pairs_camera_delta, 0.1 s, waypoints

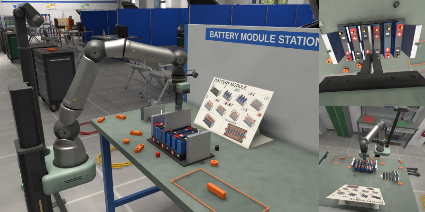R 90 2 1348, 1 95 31, 52 26 -81, 6. Base. Camera 634, -2 -95 -31

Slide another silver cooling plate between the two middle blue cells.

position x=+1 y=+19 z=+7 rotation rx=-0.3 ry=-0.2 rz=-0.3 grip=-6
